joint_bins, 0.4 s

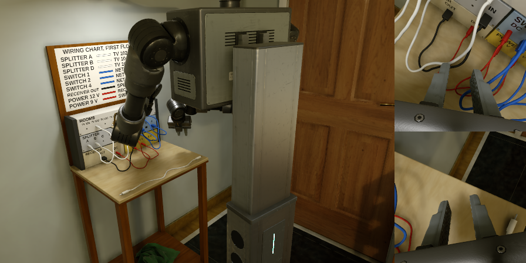R joints 32 7 -56 86 -28 -103 -61, 534 -101 123, 43 -39 -82, -67 -74 0, 27. L joints 31 6 -38 96 -20 -108 -94, 580 132 216, 42 29 -86, 55 -84 -1, 29. Torso joints 920. Base. Camera -684 632 656, 78 -53 -35, -57 -82 -3

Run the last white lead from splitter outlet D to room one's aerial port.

125 126 116 120 140 118 152 62 106 164 119 153 147 124 159 67 128 128 128 128
